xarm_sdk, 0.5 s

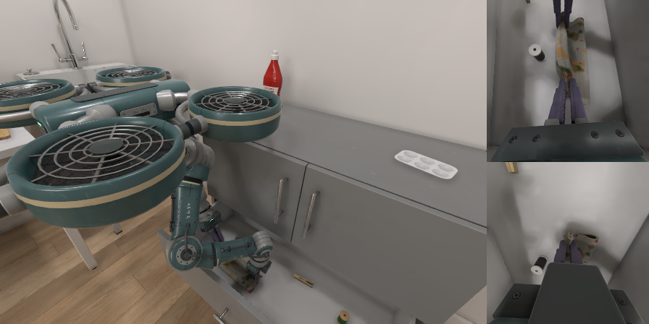R 90 -377 341, 11 12 -99, -99 0 -12, 8. L 88 -219 361, -2 -55 -83, -100 0 2, 7. Camera -300 -614 1114, 67 51 -54, 62 -79 1
right.set_servo_cartesian([89.5, -377.3, 340.6, -173.3, 6.9, -89.2])
right.set_gripper_position(81)
left.set_servo_cartesian([88.2, -218.7, 360.7, 178.7, -33.6, -89.4])
left.set_gripper_position(78)

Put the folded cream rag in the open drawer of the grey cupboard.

right.set_servo_cartesian([95.7, -377.1, 333.6, -172.3, 6.5, -89.1])
right.set_gripper_position(46)
left.set_servo_cartesian([93.9, -219.1, 356.5, 179.9, -33.3, -90.2])
left.set_gripper_position(44)
